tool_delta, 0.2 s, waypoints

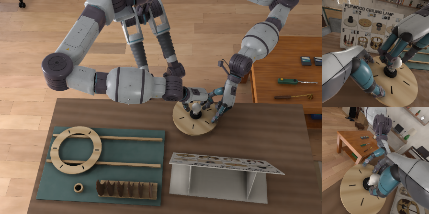R 109 1268 747, 0 100 -2, 97 0 26, 52, tips 21 22 153, 34 94 155, 8 95 155. L 184 1322 764, -63 77 -13, -20 0 98, 73, tips 23 6 152, 22 -120 155, 8 -54 93. Base. Camera 1394, -4 86 51, 100 4 0

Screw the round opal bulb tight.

R499501500500501465501t500499500m500500500 L497500503499500499499t500499500i499501500m500500500 B500500500
